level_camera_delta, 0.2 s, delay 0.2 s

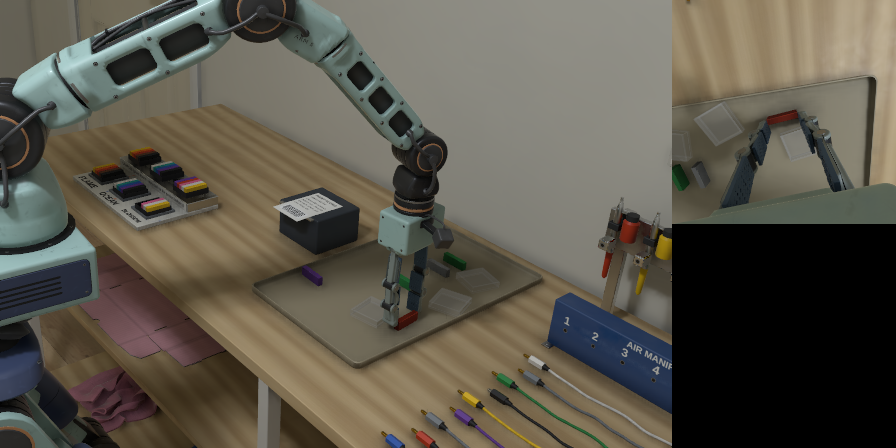R 154 735 1166, 1 100 0, -69 0 -72, 49. Base. Camera 1533, 3 45 89, 100 -6 0

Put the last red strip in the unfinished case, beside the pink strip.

R500493500500500500495
